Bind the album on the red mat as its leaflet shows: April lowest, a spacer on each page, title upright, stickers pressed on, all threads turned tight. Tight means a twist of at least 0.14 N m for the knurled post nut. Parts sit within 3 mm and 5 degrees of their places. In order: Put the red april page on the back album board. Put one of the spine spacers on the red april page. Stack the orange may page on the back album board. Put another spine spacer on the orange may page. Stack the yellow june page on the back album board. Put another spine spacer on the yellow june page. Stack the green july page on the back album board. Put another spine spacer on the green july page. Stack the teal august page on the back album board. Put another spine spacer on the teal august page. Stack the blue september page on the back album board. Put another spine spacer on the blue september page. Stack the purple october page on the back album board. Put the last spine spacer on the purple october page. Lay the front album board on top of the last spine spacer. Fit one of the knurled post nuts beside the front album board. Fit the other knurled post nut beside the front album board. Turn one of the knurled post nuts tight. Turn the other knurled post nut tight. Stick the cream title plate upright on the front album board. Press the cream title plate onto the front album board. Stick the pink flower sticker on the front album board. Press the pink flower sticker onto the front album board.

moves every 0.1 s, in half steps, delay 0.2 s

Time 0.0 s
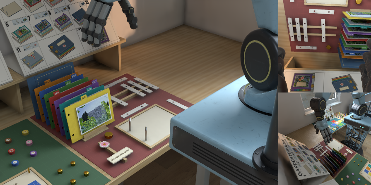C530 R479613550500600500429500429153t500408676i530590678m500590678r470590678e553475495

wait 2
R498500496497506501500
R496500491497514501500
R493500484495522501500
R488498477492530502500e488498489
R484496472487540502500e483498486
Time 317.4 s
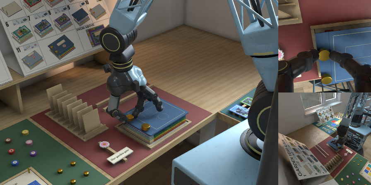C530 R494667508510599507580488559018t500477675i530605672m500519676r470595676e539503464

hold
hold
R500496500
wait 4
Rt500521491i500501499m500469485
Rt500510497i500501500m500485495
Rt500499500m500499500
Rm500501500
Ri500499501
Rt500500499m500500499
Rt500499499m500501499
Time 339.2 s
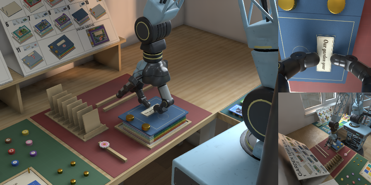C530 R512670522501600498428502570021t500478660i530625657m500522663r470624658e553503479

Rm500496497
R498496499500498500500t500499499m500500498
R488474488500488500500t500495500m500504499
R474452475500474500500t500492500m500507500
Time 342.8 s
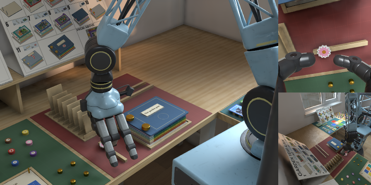C530 R475675487500600500552500414032t500471658i530625657m500526660r470623658e541511491

R500530500
R501532498
R501520498
hold
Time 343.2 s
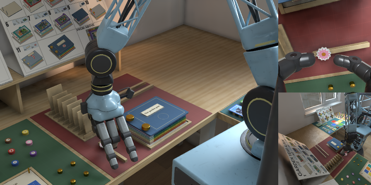C530 R475679488500600500551500414032t500471658i530625657m500526660r470623658e537513493

R499504502
R499502502
hold
Rm500501501
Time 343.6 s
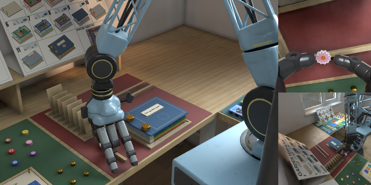C530 R475680487500600500551500414032t500471658i530625657m500526660r470623658e537513493

Rt500505500m500497500
Rt500507500m500496500
Rt500505500
R500502500500498500500t500499500m500496500
Rm500496501r500501499
Rm500496501
R500500500500498500500m500500501
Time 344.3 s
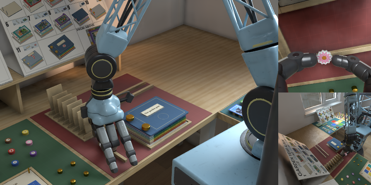C530 R475680488500600500552500414024t500475658i530625657m500522659r470623658e537513493

Rt500502499i500498502m500499499r500500499
R499502502500498500500t500503499i500494505m500497498r500497502
R500502500500498500500i500493506r500495504
Rt500503500i500493506m500496499r500496503
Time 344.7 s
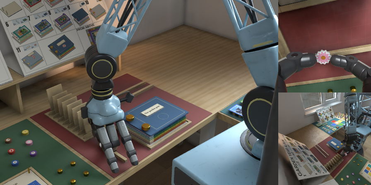C530 R475680487500600500553500415024t500474657i530624657m500520659r470621660e537514493

R500500500500498500500i500492506r500498501
R500494500i500493505
R500482500500502500500t500503499i500496503r500502499
R510468507500504500500t500504498i500495503m500495498
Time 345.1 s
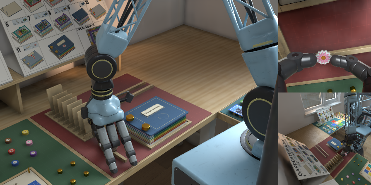C530 R475680487500600500554500416023t500474657i530617664m500520659r470612668e537514493

R528458517500506500500i500494504m500494498r500502498
R552456530i500493504r500498501
R570456540i500493504r500496503e576464468
R582460547498500499500i500493504r500492505e576464457
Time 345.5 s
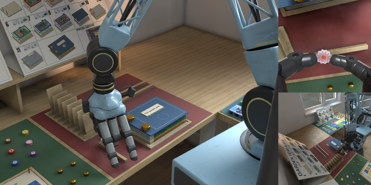C530 R479674490500600500551500414023t500475658i530608669m500520660r470611668e546508490

R585466551i500493504r500494504e571468459
R587474552i500494503r500498501e566476470
R590484553r500498501
R592496554
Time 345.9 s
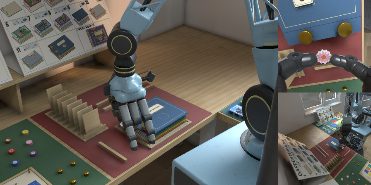C530 R493667498500600500551500414022t500475658i530601673m500520660r470605672e558503484

R592506554i500497501r500497501e533490484
R583516550e515494491
R564524537r500497501e503502508
R540526524i500499500r500495502
